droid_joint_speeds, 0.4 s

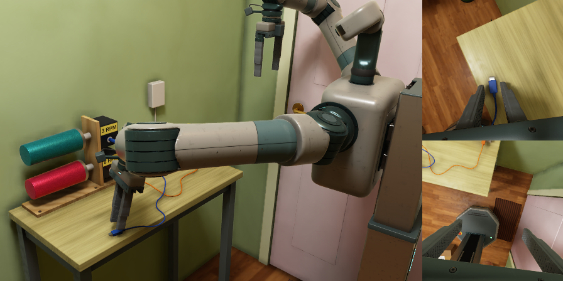R joints 131 37 -89 115 -49 98 -98, 417 -147 402, 0 0 -100, 0 -100 0, 128. L joints 107 65 -122 113 77 -78 118, 547 469 41, 9 23 -97, 93 -36 0, 34. Torso joints 677. Base. Camera -209 1155 712, 50 -77 -38, -83 -56 4

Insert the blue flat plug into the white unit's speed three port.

[0.00, 0.00, 0.00, 0.00, 0.00, 0.00, 0.00, 0.00, -0.10, -0.02, -0.01, -0.02, -0.07, 0.07, 0.03, 0.74, 0.000, 0.000, 0.000, 0.000]
